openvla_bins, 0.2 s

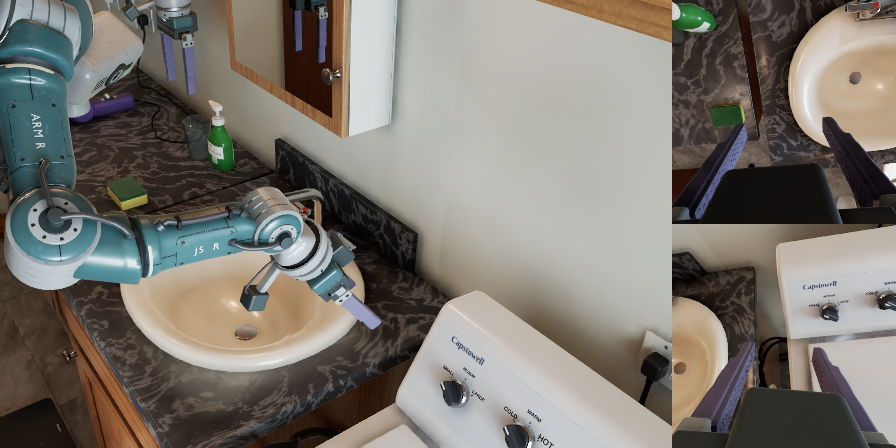R 30 102 971, 45 46 77, 45 62 -64, 60. L -310 -286 1467, -1 84 55, 58 45 -68, 80. Camera 1799, 1 -84 -55

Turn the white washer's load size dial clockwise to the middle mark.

152 133 119 146 145 116 191 128 128 128 128 128 128 255
